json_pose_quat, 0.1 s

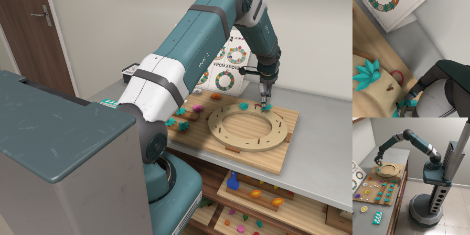R 711 -76 72, -19 -15 -97, 97 11 -21, 3, tips 15 33 124, 16 58 126, 7 45 64. Base. Camera -195 -259 595, 69 46 -56, 54 -84 -3
{"arm": {"position": [0.711, -0.076, 0.072], "rotation": [0.023, -0.658, -0.743, 0.119], "gripper": 0.003, "thumb": [0.015, 0.033, 0.124], "index": [0.016, 0.058, 0.126], "middle": [0.007, 0.045, 0.064]}, "base": [0.000, 0.000, 0.000]}

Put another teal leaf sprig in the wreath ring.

{"arm": {"position": [0.711, -0.076, 0.067], "rotation": [0.016, -0.659, -0.743, 0.113], "gripper": 0.000, "thumb": [0.016, 0.038, 0.123], "index": [0.017, 0.051, 0.124]}}
